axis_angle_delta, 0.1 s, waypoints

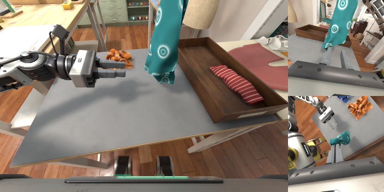R 382 -83 390, -7 41 -91, 95 -24 -19, 2. L 371 70 150, 16 -97 -17, -99 -17 0, 30. Base. Head 0 53. Camera 114 0 351, 61 0 -80, 0 -100 0

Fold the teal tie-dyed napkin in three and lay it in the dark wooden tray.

right position: 0.0 0.0 0.0; rotation: -0.07 0.42 -0.91 33.9; gripper: 0.5
left position: 0.0 0.0 0.0
base: 0.0 0.0 0.0
head: -0.4 -0.3
